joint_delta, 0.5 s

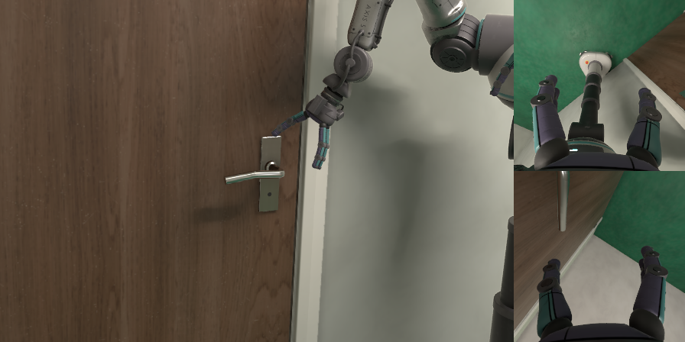R joints 148 18 -29 128 -129 -18 14, 266 -403 1096, 23 -46 -85, 23 88 -42, 83, tips 0 -50 96, 8 49 97, -8 49 97. L joints 123 3 78 75 125 90 -21, 325 -27 1240, 0 0 -100, 0 -100 0, 83, tips 0 50 96, 8 -49 97, -8 -49 97. Torso joints 489. Camera 1637 59 1452, -90 -35 -27, -37 93 4

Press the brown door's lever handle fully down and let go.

R299714618371309160658500i500500500m500500500
